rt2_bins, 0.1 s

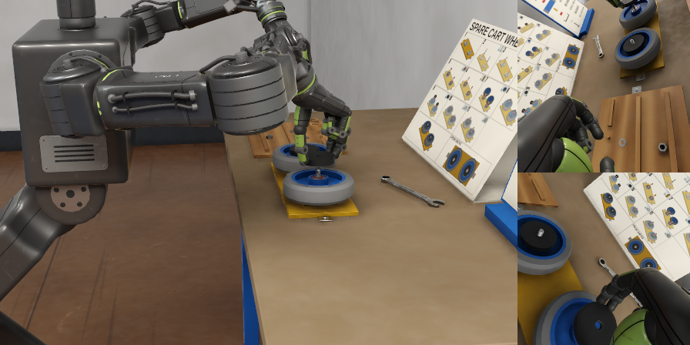R 427 -69 87, 0 1 -100, 83 55 0, 51, tips 15 12 124, 24 79 125, 7 78 125, -10 42 56, -22 41 51. L 420 379 119, 0 0 -100, -51 86 0, 12, tips 17 -28 107, 17 -67 108, 6 -44 74, -10 -40 66, -21 -39 60. Base. Camera 200 -1458 508, 8 95 -31, 100 -9 -2

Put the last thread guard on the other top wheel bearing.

0 128 128 122 128 128 128 157 128 128 128 128 128 128 128 128 128 128 128 128 128 128 128 128 128 128 128 128 128 222 128 128 128 128 128 128 128 128 128 128 128 128 128 128 128 128 128 128
